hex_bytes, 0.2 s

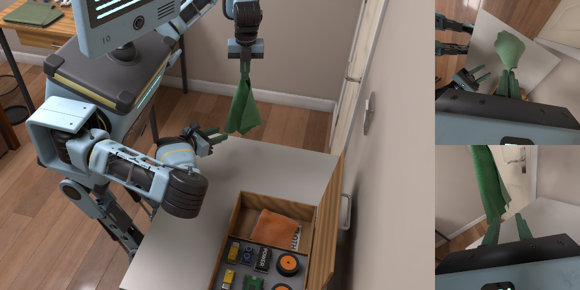R -7 904 1012, 76 23 61, 63 0 -78, 34. L 76 740 1111, 0 100 -6, 100 0 -2, 2. Base. Camera 1096, -1 69 73, 100 2 0

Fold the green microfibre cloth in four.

800800800800800800B0E800800800800800800FEE800800800
